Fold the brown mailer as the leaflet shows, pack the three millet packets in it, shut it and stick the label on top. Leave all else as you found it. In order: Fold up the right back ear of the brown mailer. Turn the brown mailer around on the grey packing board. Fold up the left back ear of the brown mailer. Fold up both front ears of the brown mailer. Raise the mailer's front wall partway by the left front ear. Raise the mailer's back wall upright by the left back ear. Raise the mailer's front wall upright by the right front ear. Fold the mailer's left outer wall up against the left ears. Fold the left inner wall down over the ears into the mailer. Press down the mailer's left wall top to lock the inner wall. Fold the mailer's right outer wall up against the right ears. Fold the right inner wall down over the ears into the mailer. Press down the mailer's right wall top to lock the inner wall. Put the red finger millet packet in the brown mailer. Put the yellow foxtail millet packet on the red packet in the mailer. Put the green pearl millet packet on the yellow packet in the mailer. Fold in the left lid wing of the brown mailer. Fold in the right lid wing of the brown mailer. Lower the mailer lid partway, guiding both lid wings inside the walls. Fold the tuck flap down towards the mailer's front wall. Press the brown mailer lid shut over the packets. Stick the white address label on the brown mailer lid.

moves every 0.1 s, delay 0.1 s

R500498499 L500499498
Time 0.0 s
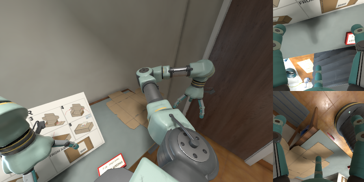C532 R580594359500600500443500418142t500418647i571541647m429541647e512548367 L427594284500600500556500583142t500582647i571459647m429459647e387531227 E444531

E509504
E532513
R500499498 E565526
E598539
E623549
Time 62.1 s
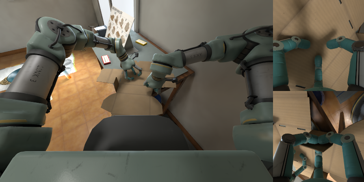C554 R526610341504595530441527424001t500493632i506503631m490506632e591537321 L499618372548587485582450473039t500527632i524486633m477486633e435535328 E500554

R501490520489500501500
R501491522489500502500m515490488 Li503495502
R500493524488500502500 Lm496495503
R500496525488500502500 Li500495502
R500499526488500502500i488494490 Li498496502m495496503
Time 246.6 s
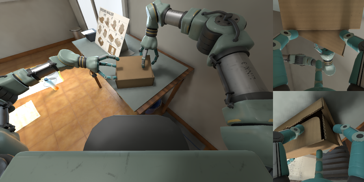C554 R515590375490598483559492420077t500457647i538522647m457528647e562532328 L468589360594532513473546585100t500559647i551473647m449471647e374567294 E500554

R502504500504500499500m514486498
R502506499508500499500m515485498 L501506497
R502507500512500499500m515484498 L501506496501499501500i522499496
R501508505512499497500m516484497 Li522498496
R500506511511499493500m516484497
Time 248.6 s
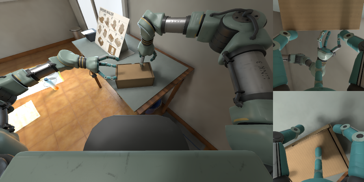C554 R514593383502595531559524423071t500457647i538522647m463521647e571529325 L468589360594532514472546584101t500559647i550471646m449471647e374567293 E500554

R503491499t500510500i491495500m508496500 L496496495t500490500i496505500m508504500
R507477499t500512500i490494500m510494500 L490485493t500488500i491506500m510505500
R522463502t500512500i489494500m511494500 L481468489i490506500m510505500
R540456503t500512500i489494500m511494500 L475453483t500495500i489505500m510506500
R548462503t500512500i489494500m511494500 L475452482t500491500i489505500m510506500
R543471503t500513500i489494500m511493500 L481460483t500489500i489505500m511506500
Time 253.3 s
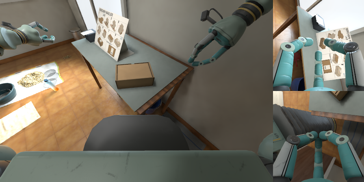C554 R555556330444582485579558521006t500489647i509505646m491505646e628530286 L363561404501532595506406532030t500523647i520489646m480488647e362551277 E500554

B505550474
B506556471
L499499499500500500500 B507558470
B507556470
B506551472
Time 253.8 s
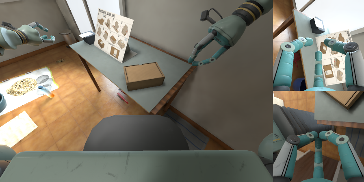C554 R556555330445582485579557521006t500489647i509505646m491505646e632530287 L364563405501532595505406532030t500523647i520489646m480488647e366551277 E500554

B505543477
B503531483
B502518490
B502508496
B508509495
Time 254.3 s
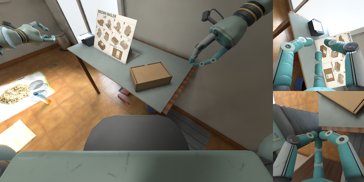C554 R557555329445582485580557521006t500489647i509505646m491505646e632530285 L365563405501533595505406533030t500523647i520489646m480488647e365550278 E500554

B516517488
B526529481
L492507503 B533538477
B538544473
B541546471
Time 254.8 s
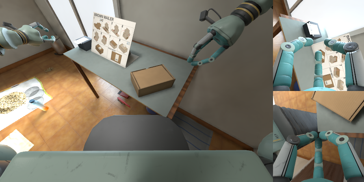C554 R555556330445582485579557521006t500489647i509505646m491505646e630530286 L363563405501533594506406533030t500523647i520489646m480488647e364551276 E500554

B541546471
B538543472
B533537475
B527530481
B519521487
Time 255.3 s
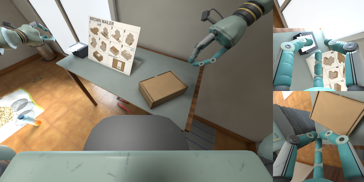C554 R556555329445582485579557521006t500489647i509505646m491505646e632530284 L364563404501533594505406533030t500523647i520489646m480488647e365551275 E500554

B509510493
hold
hold
hold
hold
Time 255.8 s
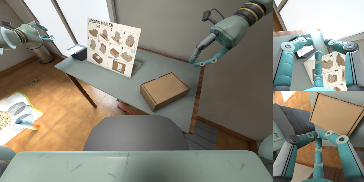C554 R556555329444582486579557521006t500489647i509505646m491505646e629530285 L364561404501532595506405532030t500523647i520489646m480488647e362550278 E500554

hold
hold
hold
hold
hold
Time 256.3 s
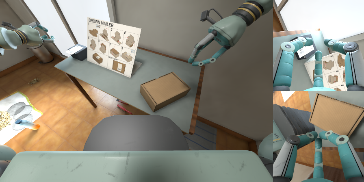C554 R556556329445582485579557521006t500489647i509505646m491505646e629530285 L364563404501533594506406533030t500523647i520489646m480488647e363551278 E500554

hold
hold
hold
R500502499 L501501499
R501508498e499509502 L501507498e501509503
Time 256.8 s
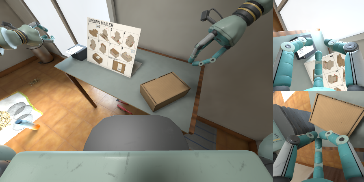C554 R556556330445582485579557521006t500489647i509505646m491505646e629530285 L364563404501533595506406533030t500523647i520489646m480488647e363551278 E500554

R501516498e499517502 L501516498e501518503
R501525499e499525502 L501525498e501525502
R500528499e499528502 L501527499e501528503
R500529499e499528502 L501527499e501528503
R500527499e499527502 L501526499e501527503
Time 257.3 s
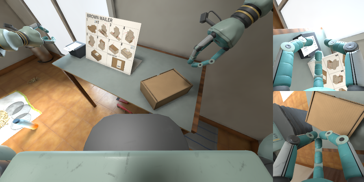C554 R556557330445582485579557521006t500489647i509505646m491505646e629529285 L364564404501533594506406533030t500523647i520489646m480488647e363550278 E500554

R501524499e499525502 L501523499e501526503
R501522499e499524502 L501521499e501524503
R501521499e499523502 L500520499e501523503
R500520499e499522502 L501520499e501523503
R500519499e498521502 L501519499e501522503
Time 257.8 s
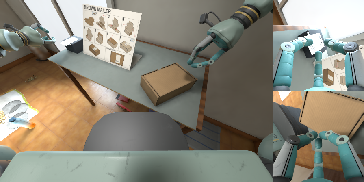C554 R556557330445582485579557521006t500489647i509505646m491505646e630530285 L363564404501533595506406533030t500523647i520489646m480488647e363551278 E500554

R500514498e497519502 L501514498e501520503
hold
hold
hold
hold
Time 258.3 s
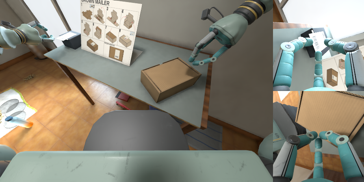C554 R556555329445582485579557521006t500489647i509505646m491505646e629529285 L364562404501533595506406532030t500523647i520489646m480488647e363550278 E500554

hold
hold
L500509500502500499500
L500520502504500498500
L500533504506500497500
L501538508507501496500m501501500
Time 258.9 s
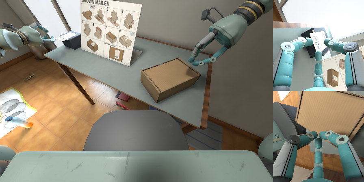C554 R556555329445582485579557521006t500489647i509505646m491505646e629529285 L363565405502531595505405531030t500523647i520489646m480488647e363552278 E500554

L508531518506501496500t500496499i496502498m505503498
L514518528t500498500i499500500m501501500
L517505530t500497499i496502499m504502499
L515500524t500498501i499500501m501501501
L509496513t500496501i497502501m503502501
